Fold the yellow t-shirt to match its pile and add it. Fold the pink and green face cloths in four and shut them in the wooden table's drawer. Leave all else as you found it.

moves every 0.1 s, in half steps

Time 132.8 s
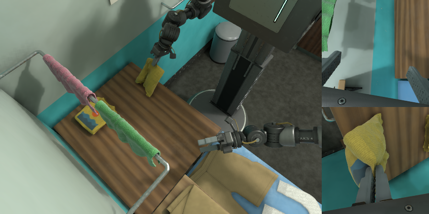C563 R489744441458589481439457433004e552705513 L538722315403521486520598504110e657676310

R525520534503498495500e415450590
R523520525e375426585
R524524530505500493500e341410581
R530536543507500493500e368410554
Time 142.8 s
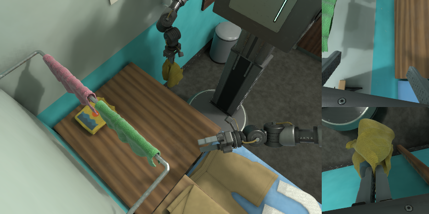C563 R515776471502600498432500426004e534692531 L538722316403521486520598504110e657676310

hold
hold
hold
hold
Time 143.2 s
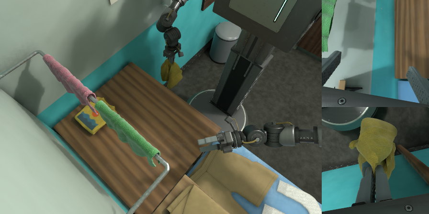C563 R515776471502600498432500426004e534692531 L538722316403521486520598504110e657676310

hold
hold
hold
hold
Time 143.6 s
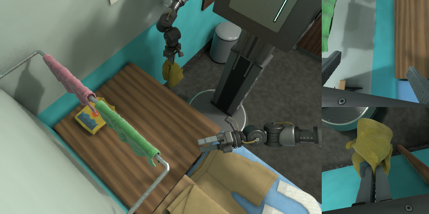C563 R515776471502600498432500426004e534692531 L538722316403521486520598504110e657676310

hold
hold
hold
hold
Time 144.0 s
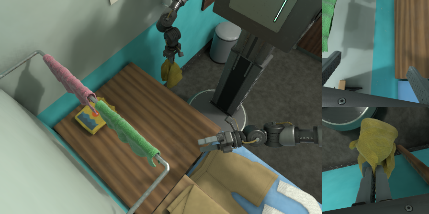C563 R515776471502600498432500426004e534692531 L538722316403521486520598504110e657676310

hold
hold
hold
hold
